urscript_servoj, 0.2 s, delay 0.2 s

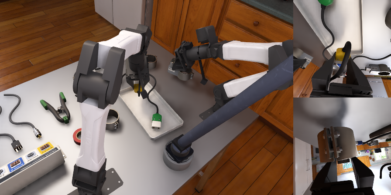R joints -4 -38 157 9 68 -18, 325 -269 868, 76 32 -57, -40 92 -3, 40. L joints 54 20 89 51 92 22, 293 -37 884, 23 -26 -94, 53 84 -10, 35. Camera -234 371 1533, 52 -45 -73, -59 -80 7
servoj([-0.0751, -0.6674, 2.7440, 0.1529, 1.1897, -0.3156]) # right
rq_move(120) # right
servoj([0.9406, 0.3571, 1.5497, 0.8824, 1.6065, 0.3903]) # left
rq_move(135) # left

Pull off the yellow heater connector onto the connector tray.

servoj([-0.0763, -0.6623, 2.7536, 0.1400, 1.1798, -0.3050]) # right
rq_move(154) # right
servoj([0.9618, 0.3570, 1.5756, 0.8624, 1.6996, 0.3522]) # left
rq_move(169) # left
